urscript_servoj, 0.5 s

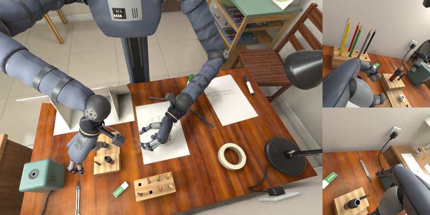R joints 97 19 -118 84 65 -81 119, 622 -139 146, 0 0 -100, 69 -72 0, 96, tips 15 -12 123, 24 104 125, 7 106 126, -10 40 66, -21 39 59. L joints 26 36 -50 97 54 -18 61, 549 29 103, 5 -90 -43, -100 -5 0, 33, tips 15 -23 124, 24 -71 125, 6 -71 125, -10 -40 66, -21 -39 60. Torso joints 689. Base. Camera 764 70 708, -50 7 -86, 9 100 3
servoj([1.6910, 0.3233, -2.0606, 1.4670, 1.1267, -1.4065, 2.0734]) # right
rq_move(0) # right
set_thumb([0.015, -0.012, 0.123]) # right
set_index([0.024, 0.104, 0.125]) # right
set_middle([0.007, 0.106, 0.126]) # right
set_ring([-0.010, 0.040, 0.066]) # right
set_little([-0.021, 0.039, 0.059]) # right
servoj([0.4484, 0.6352, -0.8680, 1.7009, 0.9509, -0.3218, 1.0691]) # left
rq_move(167) # left
set_thumb([0.015, -0.023, 0.124]) # left
set_index([0.024, -0.071, 0.125]) # left
set_middle([0.006, -0.071, 0.125]) # left
set_ring([-0.010, -0.040, 0.066]) # left
set_little([-0.021, -0.039, 0.060]) # left
set_torso([0.689])
set_base([0.000, 0.000, 0.0000])

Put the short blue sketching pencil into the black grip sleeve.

servoj([1.6937, 0.4183, -2.0868, 1.5584, 1.0176, -1.2552, 1.9124]) # right
set_index([0.024, 0.106, 0.125]) # right
set_middle([0.007, 0.105, 0.126]) # right
servoj([0.4490, 0.6355, -0.8688, 1.6998, 0.9522, -0.3209, 1.0684]) # left
set_middle([0.006, -0.070, 0.125]) # left
set_ring([-0.010, -0.041, 0.066]) # left
set_base([0.000, 0.000, -0.0001])
